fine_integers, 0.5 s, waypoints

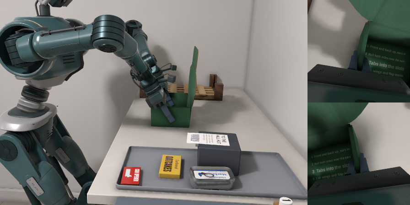R 514 -66 37, 54 1 -84, 2 -100 0, 9. L 511 145 35, 51 0 -86, 1 -100 0, 9. Base. Camera 519 -1150 410, -6 96 -28, 100 7 2
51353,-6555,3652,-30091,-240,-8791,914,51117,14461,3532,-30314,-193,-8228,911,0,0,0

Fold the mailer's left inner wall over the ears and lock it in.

51354,-6581,2963,-30070,-215,-8739,644,51309,14344,1078,-30360,-182,-8168,796,-5,-19,-7
